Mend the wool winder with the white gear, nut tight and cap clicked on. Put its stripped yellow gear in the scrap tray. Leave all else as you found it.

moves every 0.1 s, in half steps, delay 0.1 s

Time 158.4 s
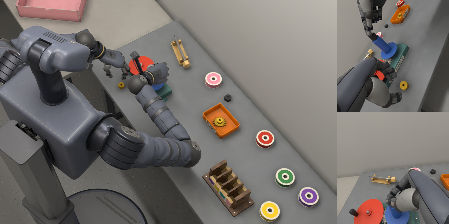C558 R481897553478569569595499531000t516538625i517548625m506544570r490541562l478540556e511878445 L442918557500600500400500502035t515478625i523428626m506428626r490460566l479461560e340865547

Rt500515495i502487495m500500499
R502498500t500510496i501492496m501500500 L504510502
R504488500t499497499i496505500m500500502r500500502l500500502 L508520500
R504468492t499485499i494519501m500500504 L514536500
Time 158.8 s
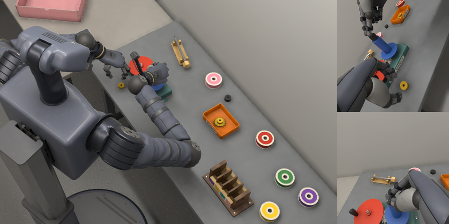C558 R481897553478569569595499531000t516539625i523547625m506544569r490541562l478540556e511878445 L442918557500600500400500502035t515478625i523428626m506428626r490460566l479461560e340865546

R502452480t499482500i497523501m500500504r500500502e518484498 L516552500
R505452456t500486500i497518500r500500502l500500502e526484480 L512554498
R509462430m500500501e531492456 L506546498
R511468414e531494441 L500534498
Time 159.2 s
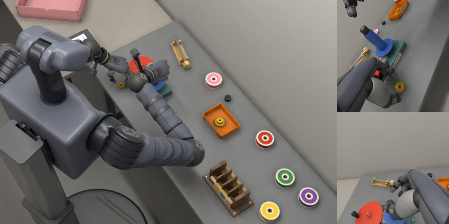C558 R482888546478569569595499531020t515522624i516571625m507544574r490541565l478540558e516875441 L445929558500600500400500502035t515478625i523428626m506428626r490460566l479461560e345870544

R511470412r500499501l501499501e529492436 L500524498t500497500i500503500m500502500
R511474420e527488440 L500514500t500493500i500506500m500506500
R509478430 Li500506500
R507482448 Lt500494500i500506500m500506500
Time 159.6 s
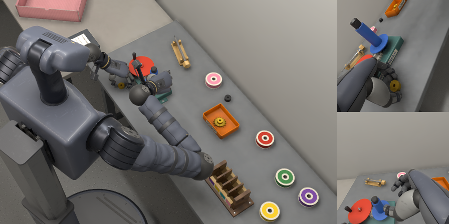C558 R485882530478569569595499531022t515521624i515572625m506543574r490540566l479539560e521874430 L445934557500600500400500502030t515475625i523431626m506430626r490460566l479461560e345872543

R505490468 Lt500494500i500506500m500506500
R500496484 Lt500498499i500502499m500501499
Lt500491497i500504498m500503498r500500499l500500499
Lt501484495i499506498m500506497r500500497l501500497
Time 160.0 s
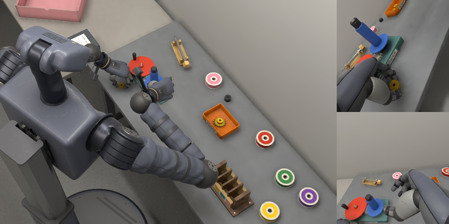C558 R486879521478569569595499531022t515521624i515572625m506543574r490540566l479539560e523872424 L445934557500600500400500502022t515473625i524436626m506435626r490460566l479461560e345872543

Lt502481494i499509498m499509497
Lr500500497l501500497
Lr500500497l501500497
Li498509497r500500497
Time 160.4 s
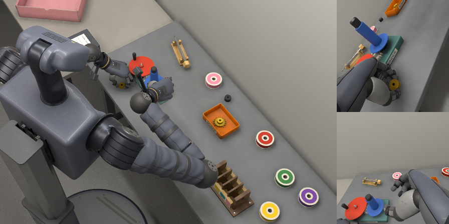C558 R485879521478569569595499531022t515521624i515572625m506543574r490540566l479539560e523872424 L445934557500600500400500502020t515470624i524436626m506435625r490460563l479461557e345872543

L500490500500498500500r500500497l500500498
L500478500500494500500r500499497l500500498
L504454504500486500500
L510430506500474500500t501483495r500499498l500499498
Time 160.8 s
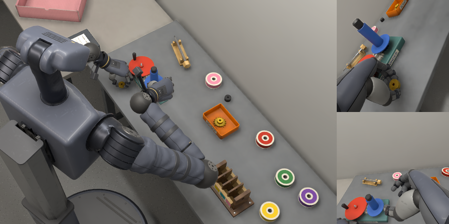C558 R485879522478569569595499531022t515521624i515572625m506543574r490540566l479539560e523872424 L445932558500600500400500500020t515470624i524436625m506435625r490460559l479461554e344871543

L518434512500460500500
L524456516500448500500
L526472518500442500500r499499499l500499499
L528478520500438500500
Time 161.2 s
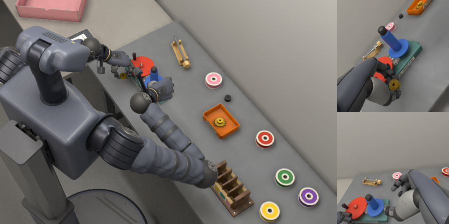C558 R485879521478569569595499531022t515521624i515572625m506543574r490540566l479539560e523872424 L450919561500600500406500466020t515470624i523436625m506435625r490459557l479460552e348875542

L530480522500438500500
L534480525500438500500r500498499l500499499
L536482527500438500500
L536482527500438502500
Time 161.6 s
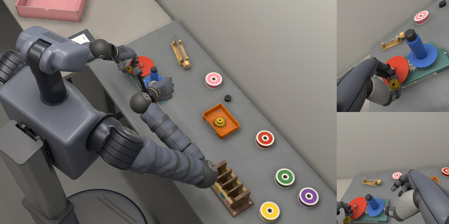C558 R485879521478569569595499531022t515521624i515572625m506543574r490540566l479539560e523872424 L456914566501600500432500427020t515470624i523436625m506435625r490457556l478459551e363883537

L536482527500438502500
L536482527500440500500
L532490523502442500500
L526502518502446502500
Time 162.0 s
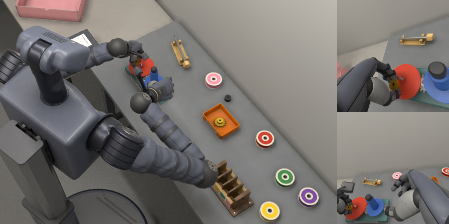C558 R485879522478569569595499531022t515521624i515572625m506543574r490540566l479539560e523872424 L463911571501600499467499406020t515470624i523436625m506435625r490457556l478458551e378885534

L518512510500460502500
L508518504500474500500
L502514502502486500500
L498506500
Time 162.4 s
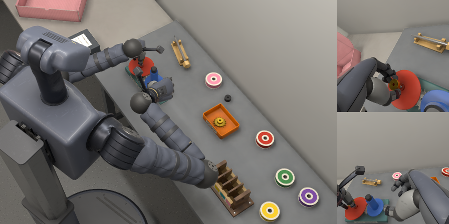C558 R486879521478569569595499531022t515521624i515572625m506543574r490540566l479539560e523872424 L467913574500600500498500400020t515470624i523436625m506435625r490457556l478458551e390886531

L500500500500500500500
L500500500
Lt500483495
hold
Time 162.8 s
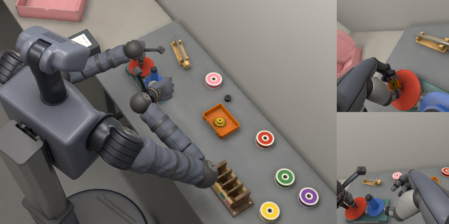C558 R485879521478569569595499531022t515521624i515572625m506543574r490540566l479539560e523872424 L467914574500600500501500400020t515470624i523436625m506435625r490457556l478458551e390886530

L500502500
L500506500
L500512500
L500514500
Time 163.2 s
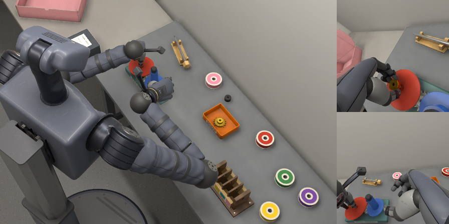C558 R485879521478569569595499531022t515521624i515572625m506543574r490540566l479539560e523872424 L467914574500600500501500400020t515470624i523436625m506435625r490457556l478458551e390886530

L500512500
L500506500e496498504
hold
hold
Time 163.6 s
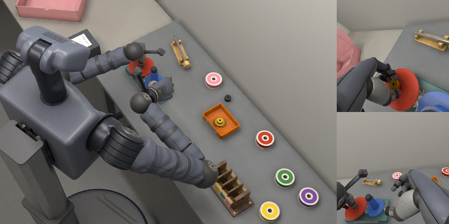C558 R485879522478569569595499531022t515521624i515572625m506543574r490540566l479539560e523872424 L467917574500600500501500400020t515470624i523436625m506435625r490457556l478458551e390886530

L500500500500528500500
L500500500500560500500
L498500500498582500500
L498498500498596500500e421472549
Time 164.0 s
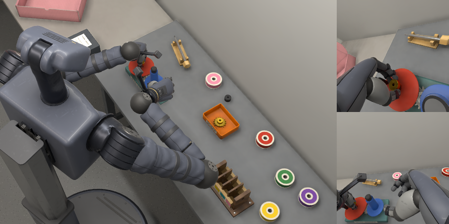C558 R486879521478569569595499531022t515521624i515572625m506543574r490540566l479539560e523872424 L467917574500600500471500404020t514471624i523436625m506435625r490457556l478458551e380885535

L500498500500602500500
L500500500500602498500
L500498500498600498500
L500498500498598498500
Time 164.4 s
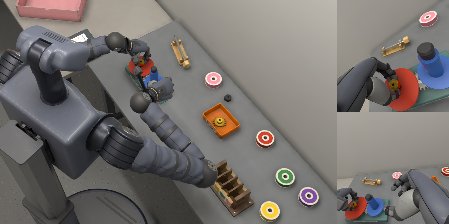C558 R485879522478569569595499531022t515521624i515572625m506543574r490540566l479539560e523872424 L467917574499600500413499451020t514471624i523436625m506435625r490457556l478458551e367875546

L502498500498596498500
L502496500500592498500
L502492500500586498500
L502490498500576500500
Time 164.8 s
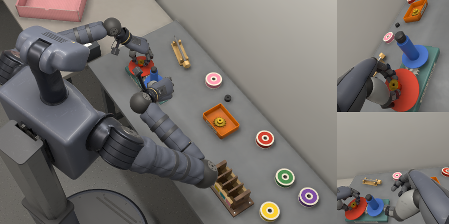C558 R485879522478569569595499531022t515521624i515572625m506543574r490540566l479539560e523872424 L466917575500600500401500512020t514471624i523436625m506435625r490457556l478458551e369868553

L504490498500550500500e538478515
R500498498 L504490498498522498500
hold
L502490498500500500500
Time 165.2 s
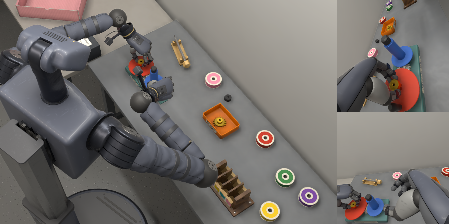C558 R486879522478569569595499531022t515521624i515572625m506543574r490540566l479539560e523872424 L466917575500600500413500548020t515471625i523436625m506436625r490457556l478458551e376865555

hold
Lt501484495i499508498m501507497
L502494498t500493498i500503499m500503499
L502496498t500501500i500499500m500499500
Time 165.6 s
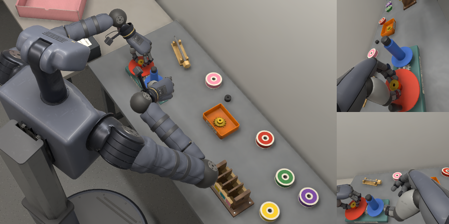C558 R486879522478569569595499531022t515521624i515572625m506543574r490540566l479539560e523872424 L467917575500600499413500549020t515472625i524436625m506436625r490457556l478458551e376865555

L500498498502498500500t500501500i500498500m499498500
L500502500t500502500i500497500m500496500
L506506496t500502500i500496500m500495500
L516504492t500505499i500495500m500495500r500501502l500501501
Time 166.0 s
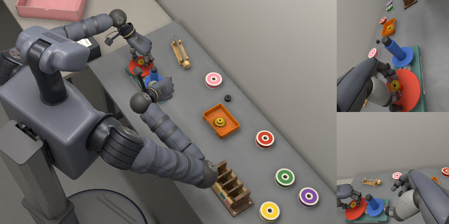C558 R485879521478569569595499531022t515521624i515572625m506543574r490540566l479539560e523872424 L467916575500600500412500548027t515475625i524434625m506433626r490457556l478458551e376865555

L520502496500494500500i500496500r500500504l501502505
L520502506500488500500i500497500r500501504l500501504
L522502510498484500500t499495499m501499500r500502506l501502504
L526502506498482500500t499492499m501500500r500502505l501502503
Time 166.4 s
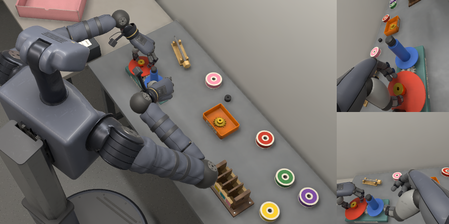C558 R485879521478569569595499531022t515521624i515572625m506543574r490540566l479539560e523872424 L471917575500600500409500542041t515485624i524429625m506429626r490458560l478460555e379865555

L526502496500482500500t500491499r500501504l501501503
L522502488500484500500t502490500
L514502482500484500500t505490500r500500502l500500501
L506502476500482502500t507492500l500500501
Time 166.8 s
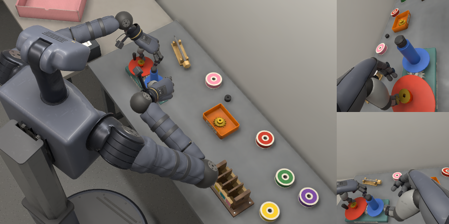C558 R486879522478569569595499531022t515521624i515572625m506543574r490540566l479539560e523872424 L476917575501600500405501531034t510478624i524429625m507429626r490459565l479461558e381865554

L496504476500482502500t507496500
L486504482500482500500t506501501l500499501
L480504490500482500500t504504501
L478504496500482500500t503506501
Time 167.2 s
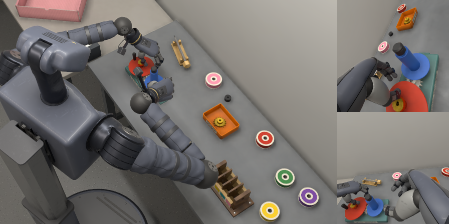C558 R486879521478569569595499531022t515521624i515572625m506543574r490540566l479539560e523872424 L475917571500600500402500518026t517470623i524429625m507429626r490460566l478461559e378867553

L476502504500482500500t501508501
L476502512500482500500t498509501
L482500520500484500500t496508501
L488502524500484500500t495507501
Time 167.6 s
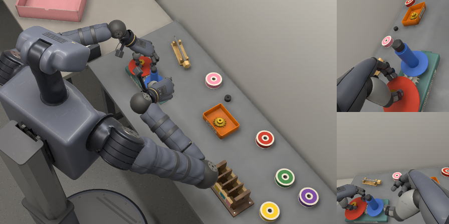C558 R485879521478569569595499531022t515521624i515572625m506543574r490540566l479539560e523872424 L471917572500600500400500503034t521477624i524429625m507429626r490460566l478461560e371869552

L496500528500482500500t493504500
L504500530500484500500t493501500
L512500526500484500500t493497499
L520500520500484500500t496495499
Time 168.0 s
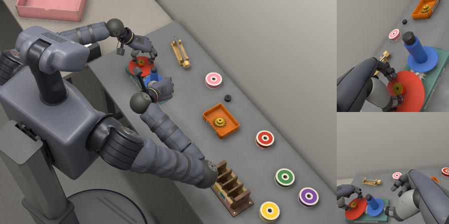C558 R485879521478569569595499531022t515521624i515572625m506543574r490540566l479539560e523872424 L470917577500600500400500492041t515485625i524429625m507429626r490460566l478461560e370869552

L524498510500484500500t498493499
L524498500500482500500t501493500
L522500492502482500500t503492500
L518500484500484500500t506493500
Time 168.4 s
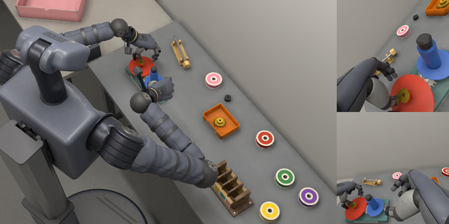C558 R485879522478569569595499531022t515521624i515572625m506543574r490540566l479539560e523872424 L474917580500600500402500479037t508480624i524429625m507429626r490460566l478461560e374869552

L508502478500484500500t506496500
L502502474500482500500t509499500e494508494
L492502476500482500500t508504501
L482502484500482500500t506507501
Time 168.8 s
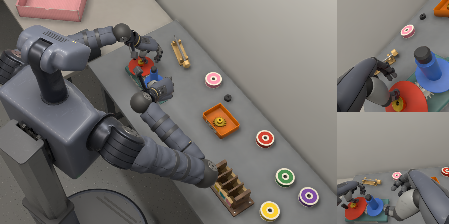C558 R486879521478569569595499531022t515521624i515572625m506543574r490540566l479539560e523872424 L477917576500600500406500467026t515470623i524429625m507429626r490460566l478461560e376871551

L476502492500482500500t503508501
L474502500500484502500t500509501
L476502508500484500500t497508501
L478502514500484500500t495506501
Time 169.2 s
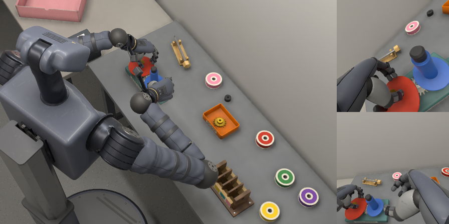C558 R486879521478569569595499531022t515521624i515572625m506543574r490540566l479539560e523872424 L472917574500600500411500455033t522477624i524429625m507429626r490460566l478461560e372873549

L482502522500484502500t493504501
L490500528500484500500t492500500
L498500528500482500500t493497500
L508500524500482500500t495494499
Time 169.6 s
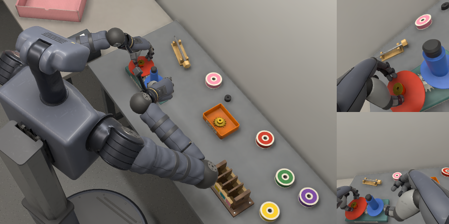C558 R485879521478569569595499531022t515521624i515572625m506543574r490540566l479539560e523872424 L468917579500600500418500443041t515485625i524429625m507429626r490460566l478461560e370874548

L516500518500484500500t498493499
L520498512500484500500t500492499
L522498504500484500500t503492500
L524498494500484498500t505493500
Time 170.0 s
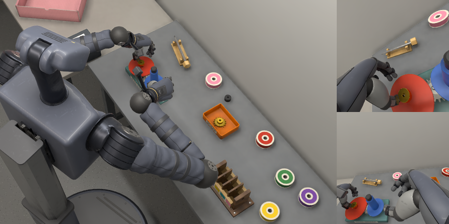C558 R485879522478569569595499531022t515521624i515572625m506543574r490540566l479539560e523872424 L471917583500600500426500433037t508481624i524429625m507429626r490460566l478461560e374875547

L522500486500484498500t508494500
L518502478500482500500t511496500
L510502470500482500500t513500501
L501504468500484500500t512505502
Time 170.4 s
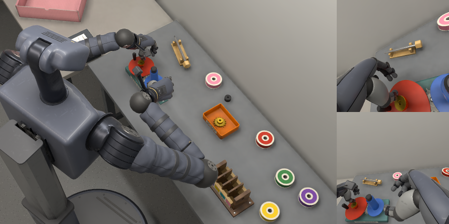C558 R485879522478569569595499531022t515521624i515572625m506543574r490540566l479539560e523872424 L474917581501600500435500424025t511469622i524429625m507429626r490460566l478461560e379876545

L486504474500484502500t508509502
L478502484500482500500t503510501
L476500496500482500500t499508501
L474502502498484500500t497506500
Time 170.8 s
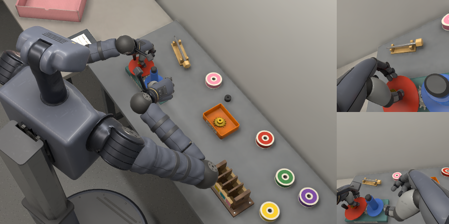C558 R486879521478569569595499531022t515521624i515572625m506543574r490540566l479539560e523872424 L471917577500600500445500416033t522477624i524429625m507429626r490460566l478461560e379879542

L478502510500484500500t494503500
L478502516500484502500t493501500
L484498522500484500500t492498500
L492500528500482500500t492495500
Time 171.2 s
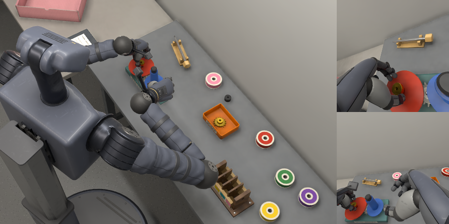C558 R486879521478569569595499531022t515521624i515572625m506543574r490540566l479539560e523872424 L467918578500600500456500410042t519485625i524429625m507429626r490460566l478461560e377881541

L502500528500482500500t494491499
L512498524500484500500t498489499
L518498514500484500500t502490499
L522498506500484500500t505491499
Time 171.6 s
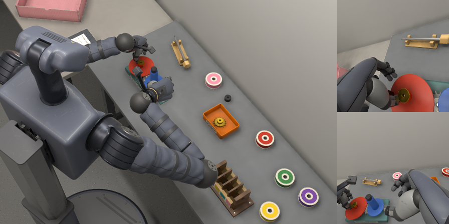C558 R485879522478569569595499531022t515521624i515572625m506543574r490540566l479539560e523872424 L466918584500600499469499405037t508481624i524429625m507429626r490460566l478461560e380880541

L524498496500484500500t508493500
R502500498 L526498488502484498500t510496500
L526502478500484500500t511501501e532500491
L522504472500482500500t510506502e530502488
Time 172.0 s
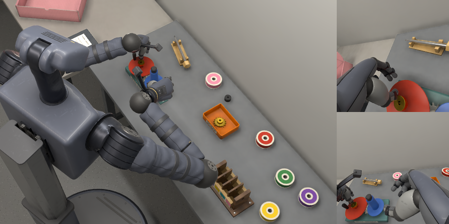C558 R485879522478569569595499531022t515521624i515572625m506543574r490540566l479539560e523872424 L470917584501600500481500402024t512467622i524429625m507429626r490460566l478461560e386880539

L509504466500482500500t506510502
R498500500 L495500464500484500500t501508501
L482498472500484500500t497504501
L468502479500484500500t496502500
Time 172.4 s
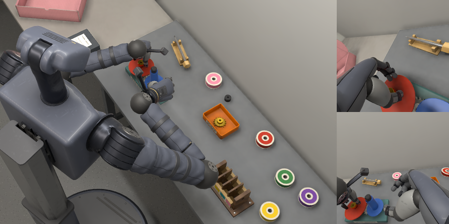C558 R486879521478569569595499531022t515521624i515572625m506543574r490540566l479539560e523872424 L470918576500600500495500400034t519477624i524429625m507429626r490460566l478461560e390883536

L474500488500488500500
L488500496t498500500
hold
Lt499499500i500501500m500502500
Lt500495500i500505500m500506500
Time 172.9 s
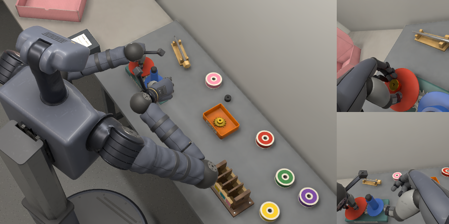C558 R485879521478569569595499531022t515521624i515572625m506543574r490540566l479539560e523872424 L467918575500600500501500400034t515478624i524429625m507429626r490460566l478461560e388884534

Lt500495500
Lt500495500i500505500m500506500
Lt500496500i500505500m500506500
Lt500501500i500505500m500501500
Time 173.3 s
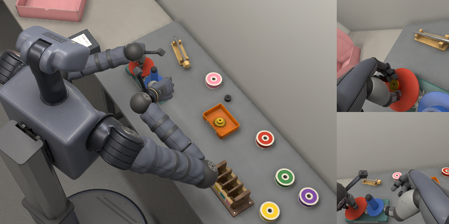C558 R485879521478569569595499531022t515521624i515572625m506543574r490540566l479539560e523872424 L467918575500600500501500400023t515473625i524434625m507435626r490460566l478461560e388884534

Lt500498500i500501500m500502499
Lt501487497i499505499m499507497r500500498l501500499
L500500498t502477493i498509497m499511495r500500497l501500497
Lr500500497
Li499510497m500512496r500500497l501500497
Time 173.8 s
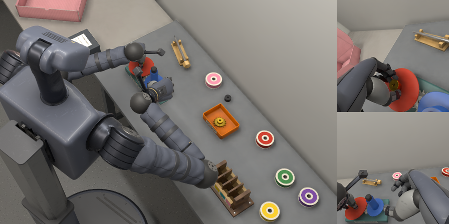C558 R485879521478569569595499531022t515521624i515572625m506543574r490540566l479539560e523872424 L467918575500600500501500400020t515472624i524436626m506436626r490460565l479461558e388884534

Lr500500497
Lr500500497l500500498
Lr500500497l500500498
hold
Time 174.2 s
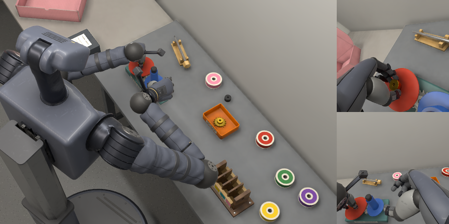C558 R485879521478569569595499531022t515521624i515572625m506543574r490540566l479539560e523872424 L467918575500600500501500400019t515471624i524437625m507436626r490460560l479461555e388884534

Lr500499497l500499498
hold
hold
L500500498500512500500r499499499l500499499
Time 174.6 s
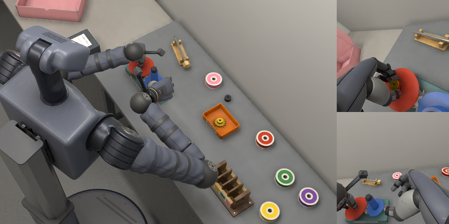C558 R485879521478569569595499531022t515521624i515572625m506543574r490540566l479539560e523872424 L467918575500600500501500400019t515471624i524437625m507436626r490459557l479460552e388884534

L500500498500526500500
L500500500500542500500
L502500500498556500500t500478493i498511497m499512495r500499499l500499499
L502500500498562500500t500475491i498512496m499513494e445480531
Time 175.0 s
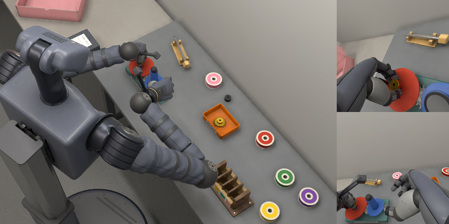C558 R485879521478569569595499531022t515521624i515572625m506543574r490540566l479539560e523872424 L467918575500600500477500403019t518471624i524437625m506437626r490458557l478459552e383883536

L502500498500562500500t499472489i498514495m500514493r500499499
L500500498500544498500m500514494
L502498498500520498500t495472489
Lm500512495
